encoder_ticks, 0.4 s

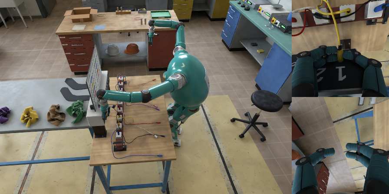R joints 64 117 -34 101 114 -93 -76, 394 -493 259, 1 0 -100, 1 100 0, 24, tips 0 -21 129, 12 20 130, -12 20 131. L joints 100 81 -71 49 95 -96 -92, 561 561 191, 1 1 -100, -10 99 1, 10, tips 0 13 128, 12 -15 130, -12 -13 130. Torso joints 418. Base. Camera 79 1394 1300, 14 -70 -70, -98 -19 -1
2775,3375,1658,3193,3347,986,1179,24,0,-21,129,12,20,130,-12,20,131,3187,2967,1241,2605,3134,960,1000,10,0,13,128,12,-15,130,-12,-13,130,418,0,0,2048

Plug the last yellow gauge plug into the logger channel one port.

2775,3373,1659,3193,3345,985,1180,24,0,-22,130,12,21,130,-12,21,131,3191,2958,1240,2592,3132,953,985,24,0,22,129,12,-21,130,-12,-20,130,418,0,0,2048
